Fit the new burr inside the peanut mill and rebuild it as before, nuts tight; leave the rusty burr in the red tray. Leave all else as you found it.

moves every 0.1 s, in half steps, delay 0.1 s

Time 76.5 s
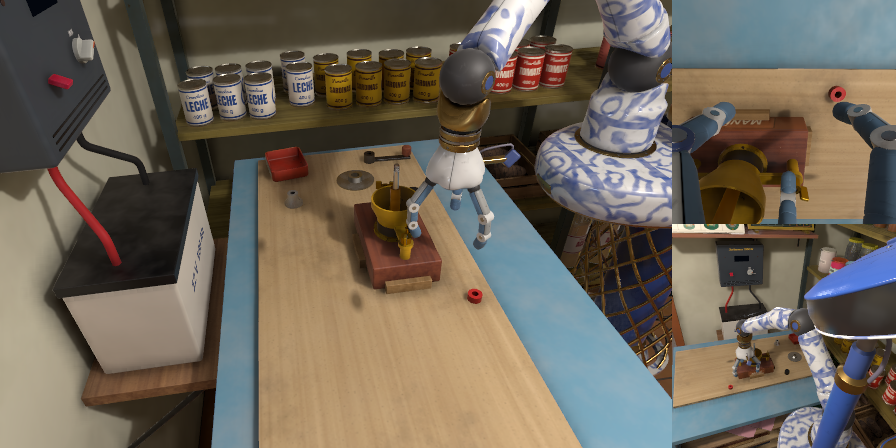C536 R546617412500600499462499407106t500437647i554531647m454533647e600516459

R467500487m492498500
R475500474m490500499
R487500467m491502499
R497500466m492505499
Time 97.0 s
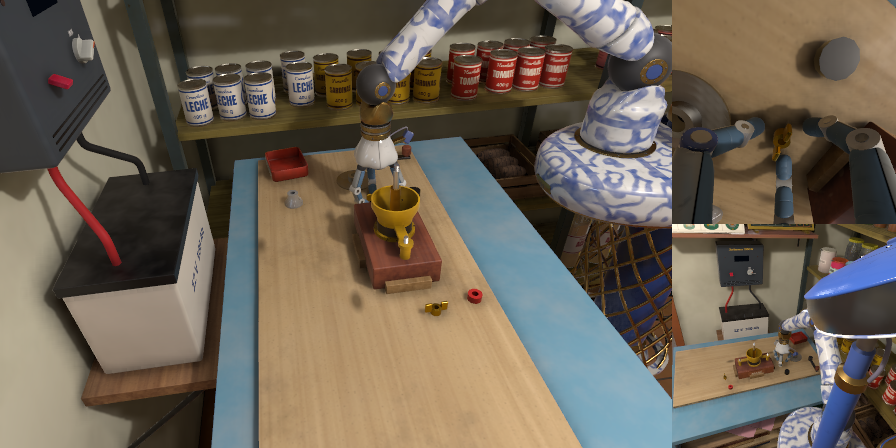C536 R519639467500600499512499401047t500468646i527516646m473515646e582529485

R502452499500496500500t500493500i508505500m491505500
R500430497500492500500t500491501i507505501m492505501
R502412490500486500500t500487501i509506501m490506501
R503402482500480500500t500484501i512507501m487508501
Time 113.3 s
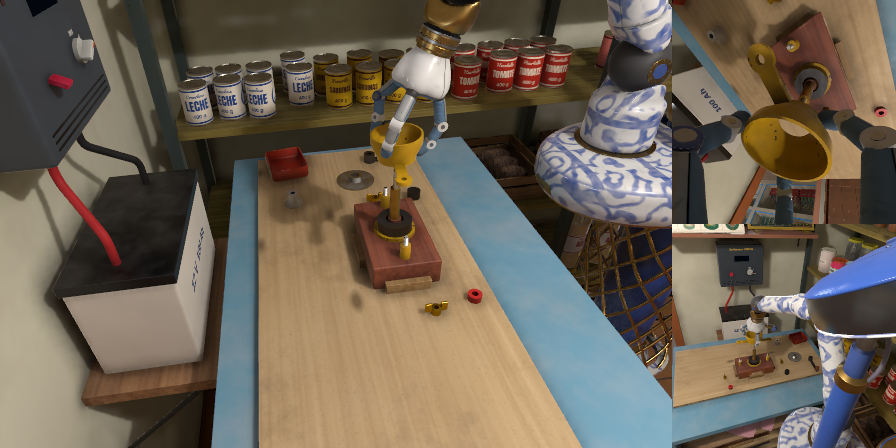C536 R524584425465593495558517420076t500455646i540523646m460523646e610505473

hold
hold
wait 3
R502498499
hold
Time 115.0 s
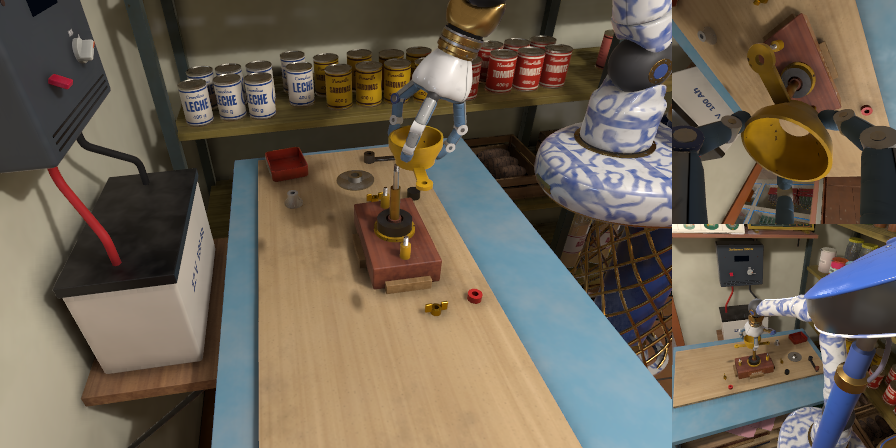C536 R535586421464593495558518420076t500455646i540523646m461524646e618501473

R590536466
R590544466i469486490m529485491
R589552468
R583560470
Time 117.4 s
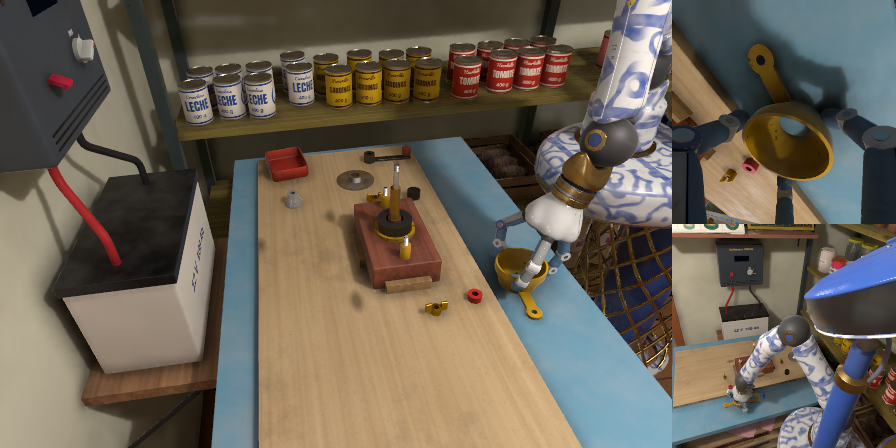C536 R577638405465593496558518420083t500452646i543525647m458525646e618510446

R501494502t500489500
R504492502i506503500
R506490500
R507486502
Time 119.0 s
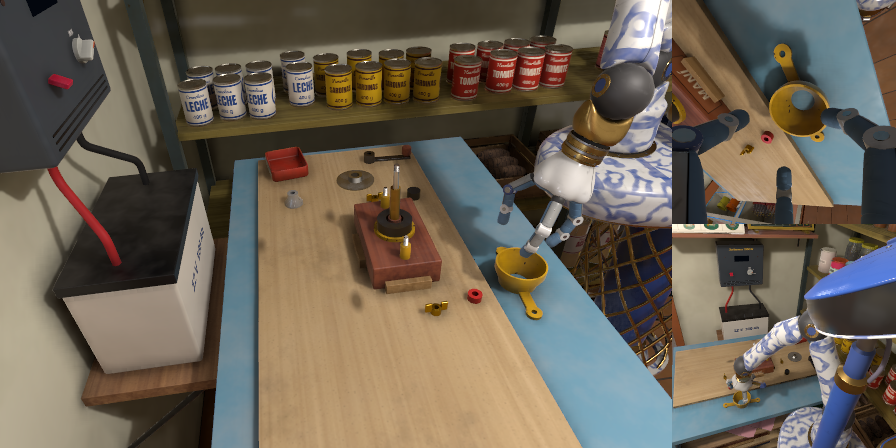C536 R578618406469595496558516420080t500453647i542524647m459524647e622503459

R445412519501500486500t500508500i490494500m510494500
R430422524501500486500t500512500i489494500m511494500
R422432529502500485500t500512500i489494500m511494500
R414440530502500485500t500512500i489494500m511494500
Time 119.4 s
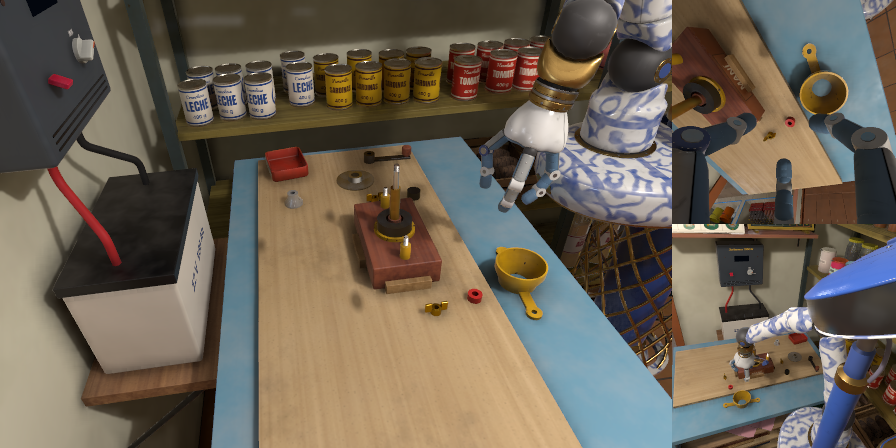C536 R566600410479598497560510421056t500462647i531518647m470517647e623500469

R410448531502500487500t500513500i494496500m505497500
R407458534502500487500t500505500i495497500m505497500
R406466535502500487500t500506500i496498500
R404476536502500487500t500503499i494497498m506497498
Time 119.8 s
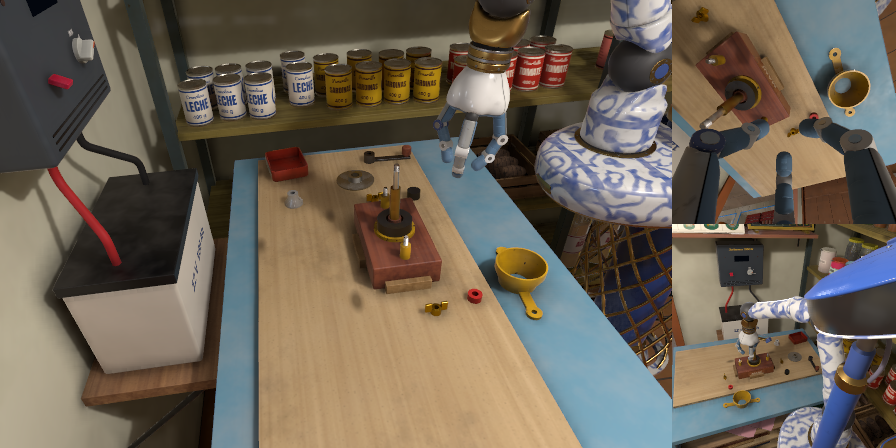C536 R545588418491600498561504421035t500474647i522513647m479512647e609506471

R406484535502500487500t500511496i487492494m513492494
R419494529502500490500t500501500i500499500m500499500
R436504524502502493500i503501501m497502501
R461510516502502496500i506504503
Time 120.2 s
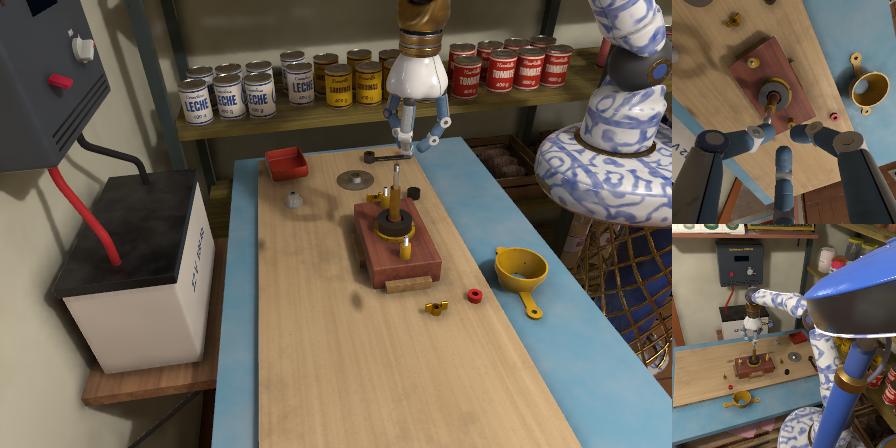C536 R529586424499600499561500421021t500480645i515508645m485508645e598514471

R480514507500500497500m497502501
R491510502
hold
hold
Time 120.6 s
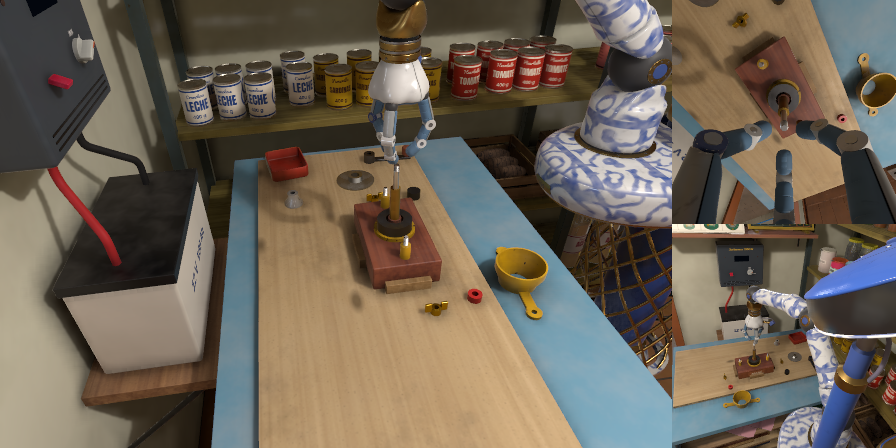C536 R525588425501600499561498421030t500477647i520511647m481511646e592519470

hold
R500508500
R500520500
R500540500
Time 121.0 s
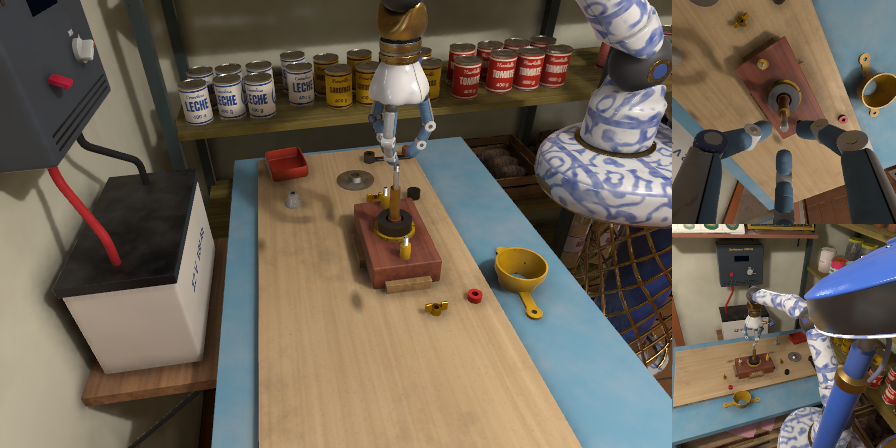C536 R525589425501600499561499421030t500477647i520511647m480511646e592519470

R503556500
R500568500
R500572500501500502500
R500566500
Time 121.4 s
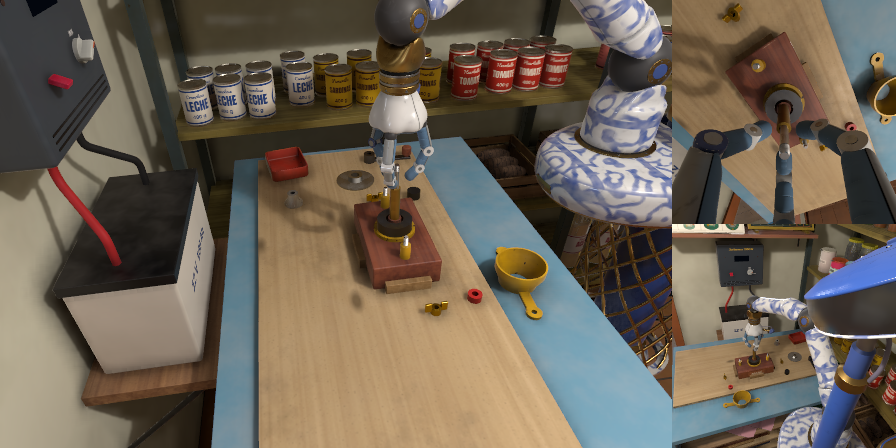C536 R525604425500600499561499421030t500477647i520511647m480511646e590521470

R503558500
R501546502500500500500
R500534500t500503500i498498500m502499500
R500522500t500505500i496497500m504498500
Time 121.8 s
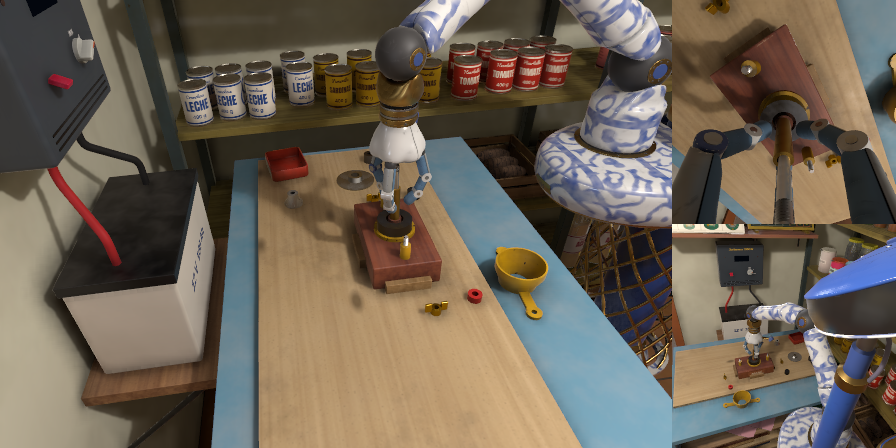C536 R525613425500600500561499421030t500477647i520511647m480511646e588523469

R500514500t500505500
Rt500505500i495498500m504498500
Rt500505500i495498500m504498500
Rt500505500i495498500m504498500
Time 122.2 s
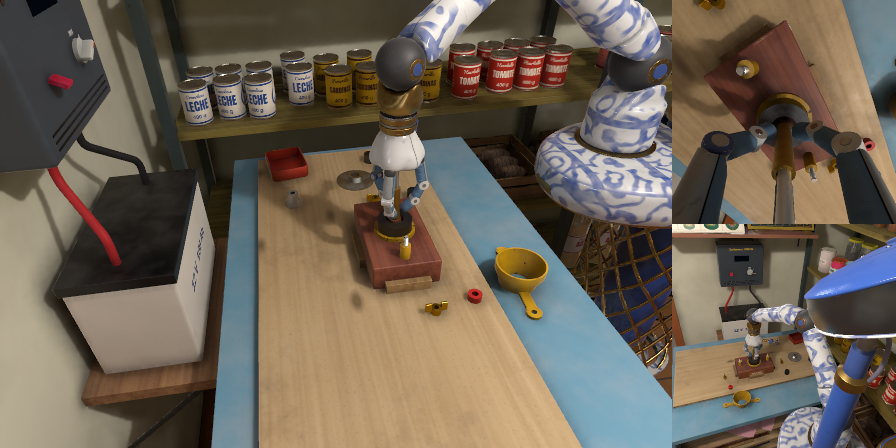C536 R525616425500600500561499421018t500484647i514509647m485509646e587525469

Rt500505500i495497500m504498500
Rt500500499i500499500m502499500
Rt500504497i494496496m505497497
Rt500508495i489493493m510494494
Rt500512495i485491491m513492492
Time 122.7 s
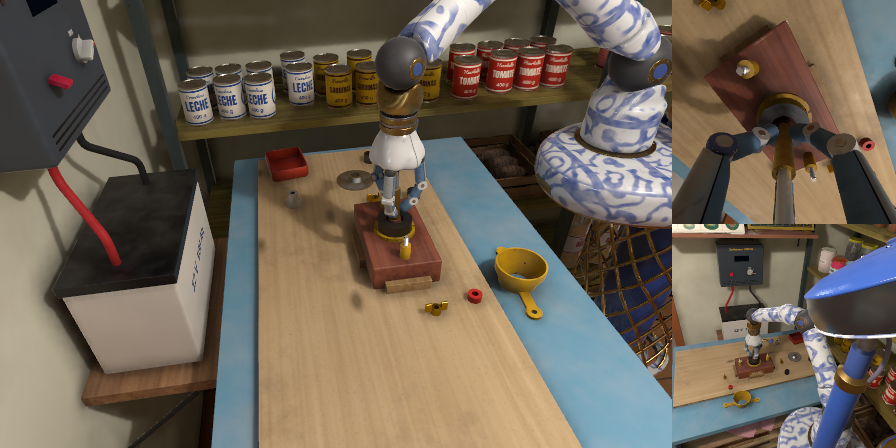C536 R525616425500600500561499421014t500485646i513507647m487508646e587525469

Ri486492492
R500494500t500509496i489494493m510494494
R500486500t500507497i491495495m508495496
R500472500
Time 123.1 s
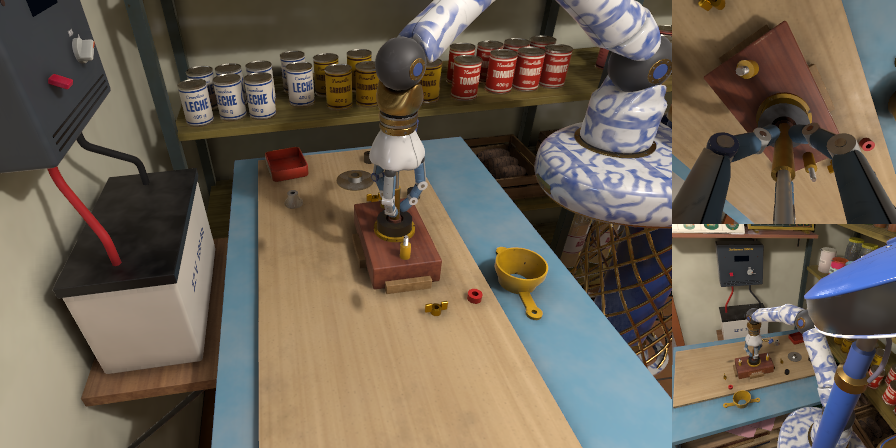C536 R525616425500600500561499421012t500486646i512507646m488508646e587525469

R500460500i491494495
R500446500t500508496i490494495m509494495
R500434500t500509496i489493494m510493494
R500426500t500510495i487492493m511492493
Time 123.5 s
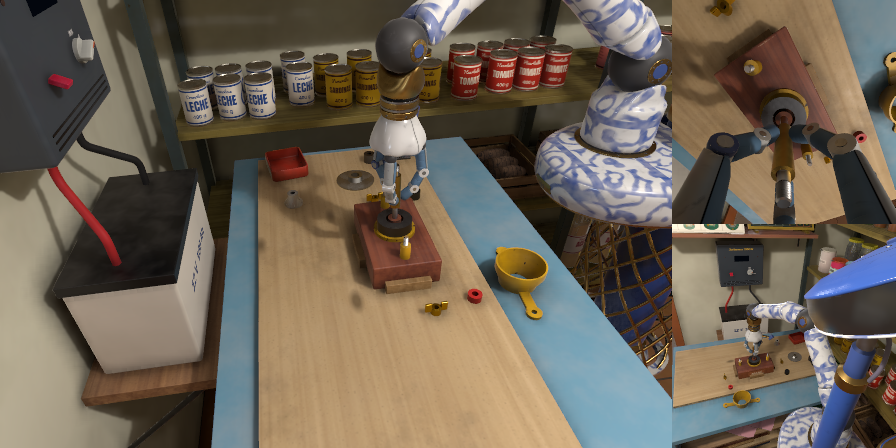C536 R525606425500600500561500421013t500486646i512507646m488508646e590521470

R500426500i487492492m512492493
R500428500
R501432502
R502448511500502500500t500511495
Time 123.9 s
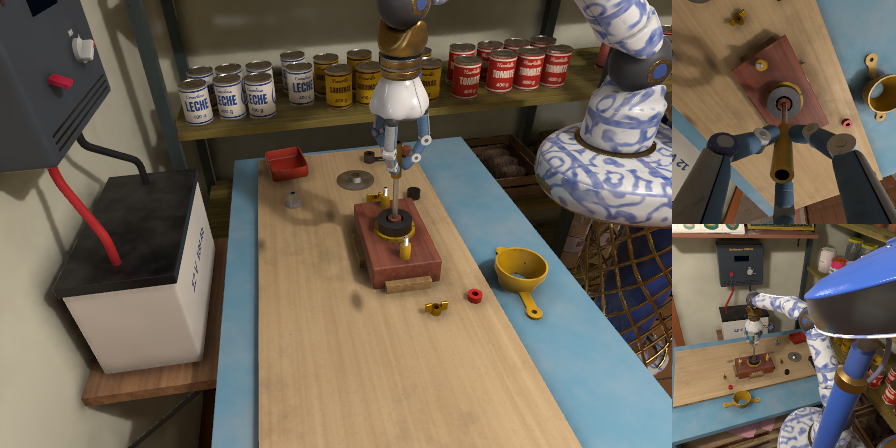C536 R525591425500600499561499421012t500486646i512507646m488507646e593518470

R505464530500506500500
R510484560500510500500
R516500585502512499500
R517514602502514499500
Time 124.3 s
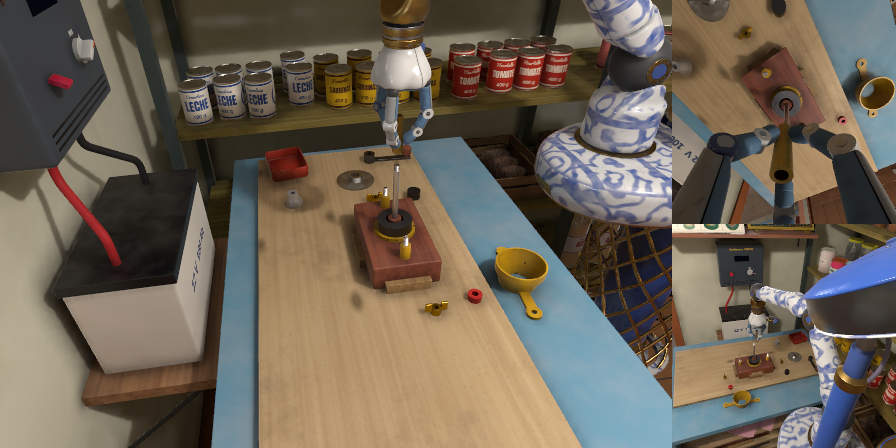C536 R526585432500600499558500419012t500486646i512507646m488508646e596515473

R517526605499514498500
R517534605499516498500
R517542605500516500500
R518548599502516499500
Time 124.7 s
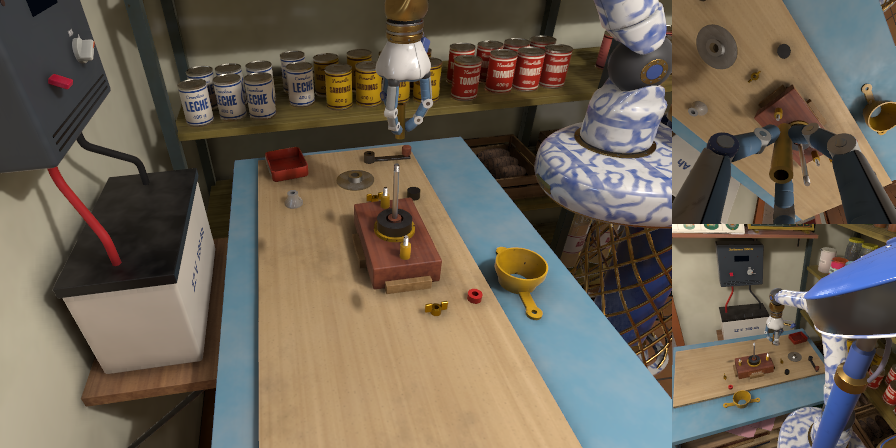C536 R531591456500600499547499412012t500486646i512507646m488507646e604507485

R517556595502514499500
R515562590501514502500
R514568586501516502500
R513576576500516500500
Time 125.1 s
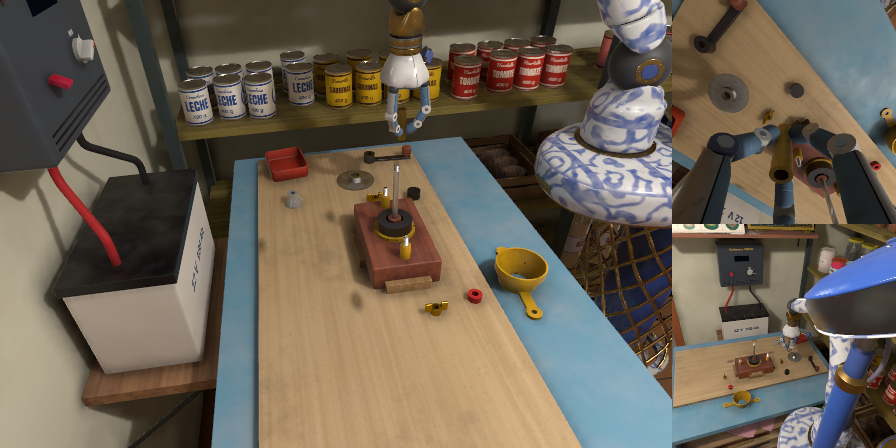C536 R534604476500600499538499407012t500486646i512507646m488507646e606507492

R511580565502514499500
R508578549502512499500
R508576536500512500500
R504568523501510502500
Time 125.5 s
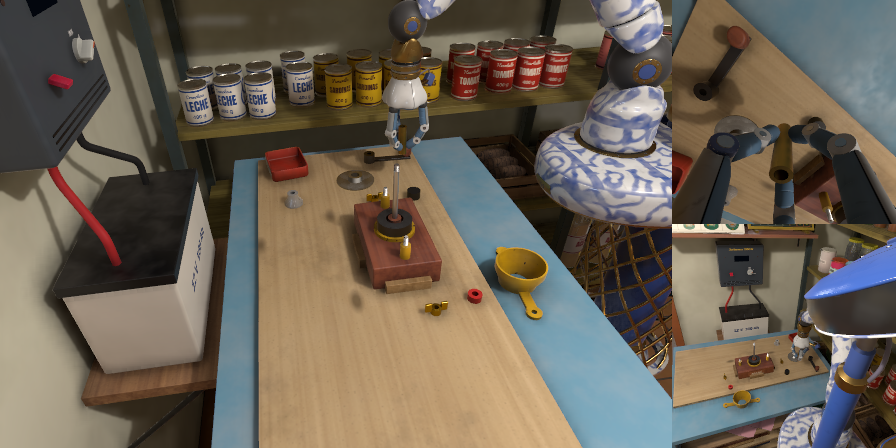C536 R536621488501600499528499404012t500486646i512507646m488507646e600511496

R503558513501508502500
R501546504500506500500
R501536502500504500500
R501524502
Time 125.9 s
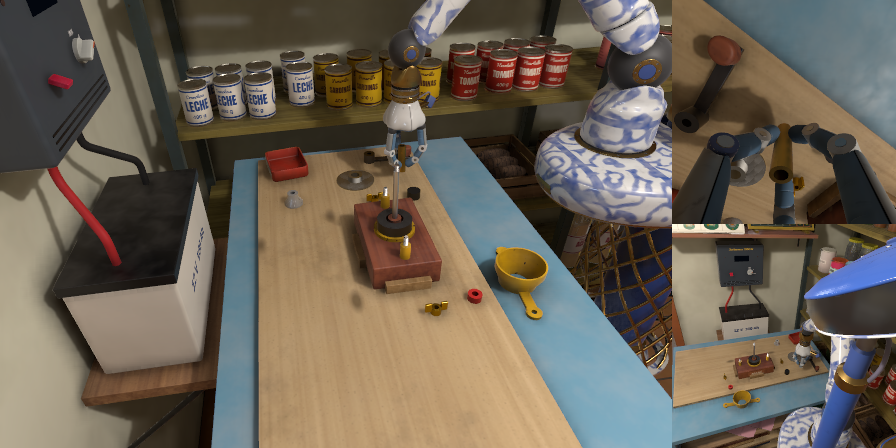C536 R536632491501600499523499403012t500486646i512507646m488507646e596515497

R502514499t500508496i491494495m509493495
R500508500t500503499i497498499m503498499
Rt500499500i501500500m499500500
Rt500499500i501501500m499501500
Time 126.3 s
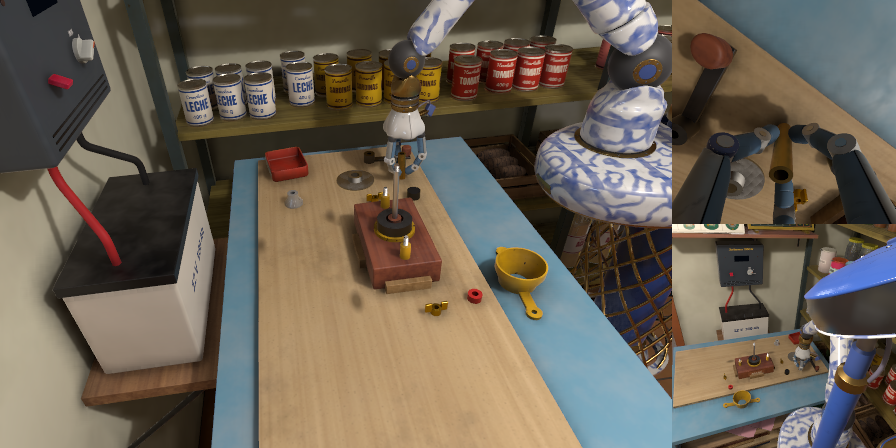C536 R537636491500600499522499402013t500486647i512508647m487508646e594517497

Rt500498500i501501500m499501500
Rt500498500i502501500m498501500
Rt500494500i505502500m495503500
Rt500493500i506503500m494503500
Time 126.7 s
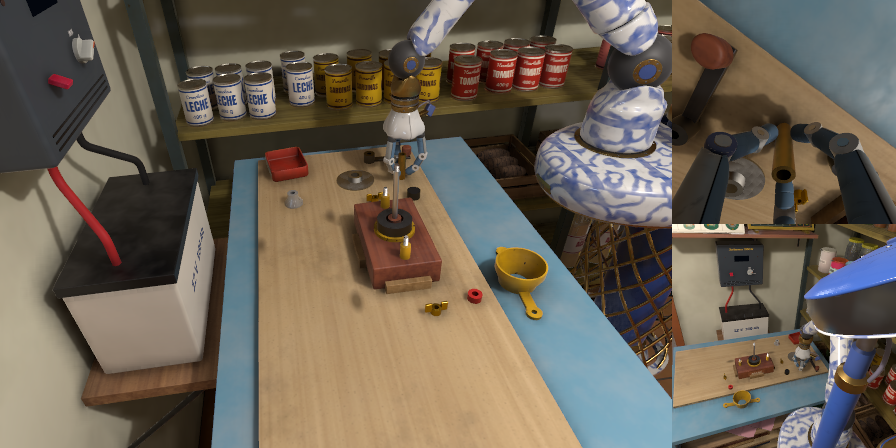C536 R537636491500600499522499402018t500483647i514509647m485509647e594517497

Rm496502500
hold
R500498500t500498500i502501500m498501500
R500490500t500494500i506503500m494503500
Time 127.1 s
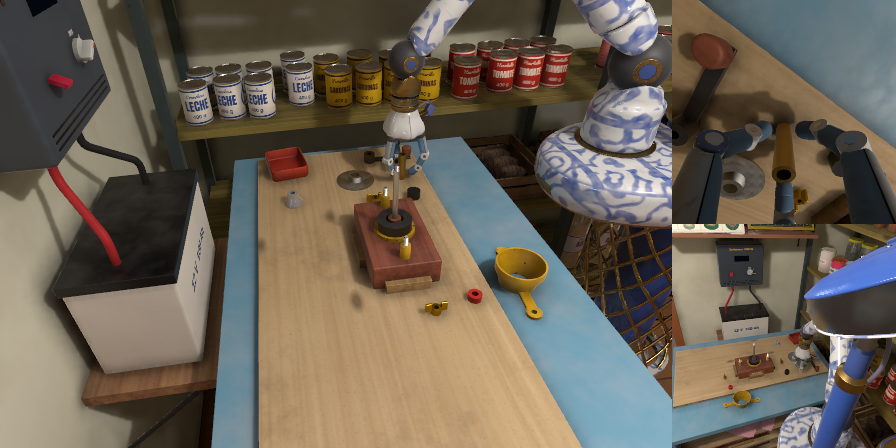C536 R537636491500600499522499402029t500477647i519511647m481511647e594517497

R500476500
R500452500
R500430497t500499500i502501500m499501500
R499410493501496504500t500494500i505503500m495503500
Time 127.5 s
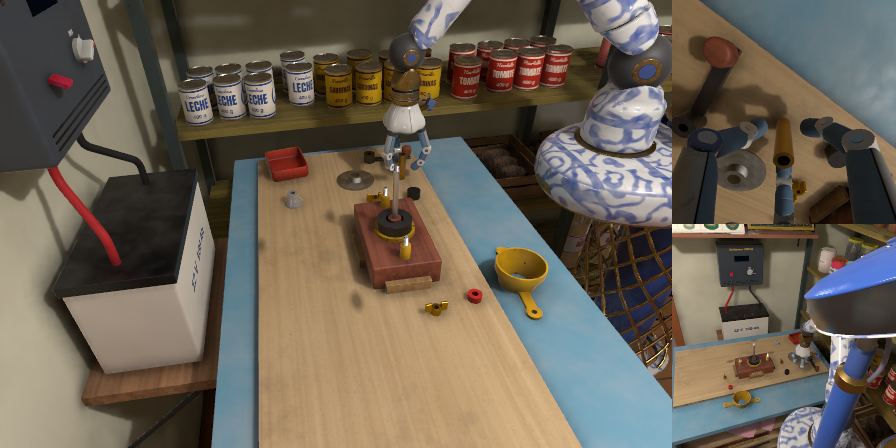C536 R536628491500600499522499402041t500471647i525514647m475514647e599512497

R500400484501490507500t500489500i510506500m490505500
R499400466499486508500t500484500i514508500m486508500
R496410447501486510500t500484500i514508500m486508500
R493422429501484510500m490506500
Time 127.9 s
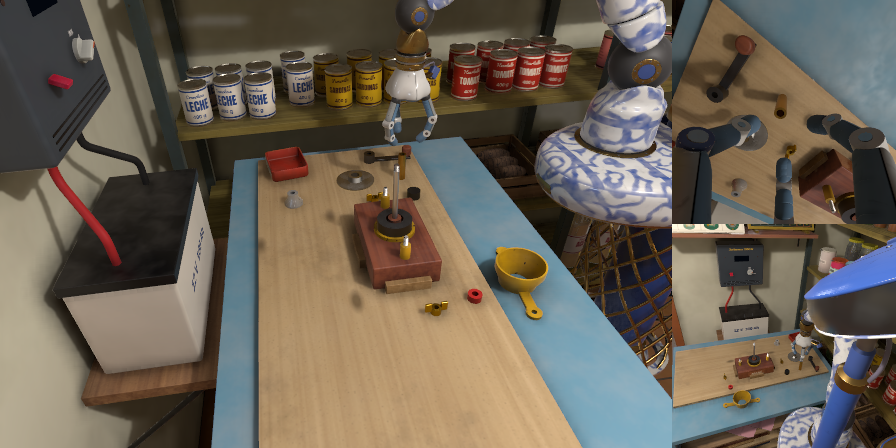C536 R536608486494600500529501404065t500459647i535520647m465520647e611504493

R493432419501484510500
R492442412501484510500
R492450406499484511500
R491456399499484511500
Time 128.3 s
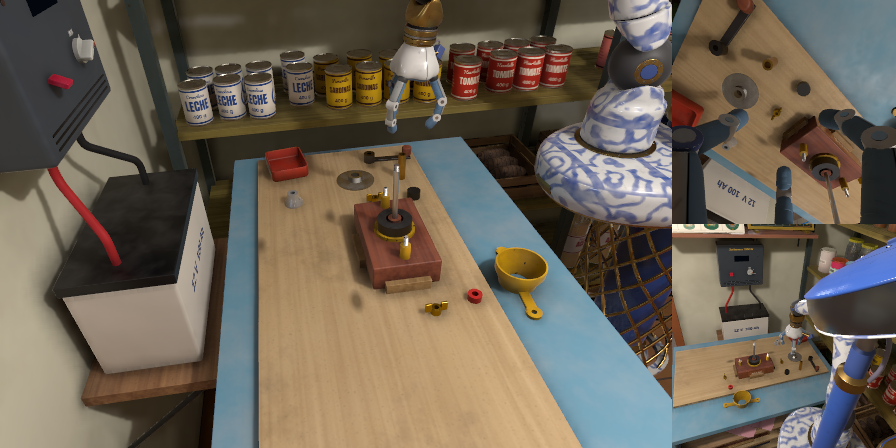C536 R535594468487599500540505408081t500451647i542524647m458524647e616501487

R493464397499484511500
R490474397499484511500
R491480396501482513500
R491490396502484511500
